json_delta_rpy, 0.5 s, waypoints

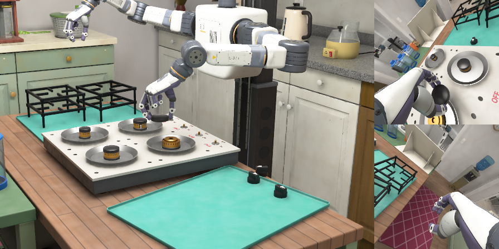R 531 -399 268, 0 -1 -100, 100 1 0, 31, tips 15 24 124, 24 69 126, 6 69 125, -10 40 66, -21 39 60. L 572 394 140, 1 0 -100, -87 50 0, 50, tips 15 -9 125, 25 -74 126, 6 -74 125, -10 -43 56, -22 -42 51. Base. Camera 1359 1857 628, -50 -82 -30, -86 52 1

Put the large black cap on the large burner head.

{"right": {"position": {"x": -0.4, "y": -0.2, "z": 0.6}, "grip": 0.33, "thumb": {"thumb_x": 0.2, "thumb_y": -0.1, "thumb_z": 0.1}, "index": {"index_x": 0.0, "index_y": 0.2, "index_z": 0.0}, "middle": {"middle_x": 0.2, "middle_y": -0.1, "middle_z": 0.3}, "ring": {"ring_x": -0.1, "ring_y": 0.0, "ring_z": -0.5}, "little": {"little_x": 0.3, "little_y": 0.0, "little_z": 0.1}}, "left": {"position": {"x": 0.4, "y": 76.3, "z": -23.9}, "rotation": {"roll": -0.3, "pitch": 0.6, "yaw": 0.0}, "grip": 0.36, "thumb": {"thumb_x": 1.1, "thumb_y": -22.1, "thumb_z": -2.8}, "index": {"index_x": -1.7, "index_y": 12.0, "index_z": -2.3}, "middle": {"middle_x": -0.2, "middle_y": 10.3, "middle_z": -2.5}, "ring": {"ring_x": 0.4, "ring_y": 1.3, "ring_z": 1.4}, "little": {"little_x": 0.4, "little_y": 0.2, "little_z": 0.2}}, "base": {"forward": 0.0, "left": -0.5, "turn_left": 0.0}}
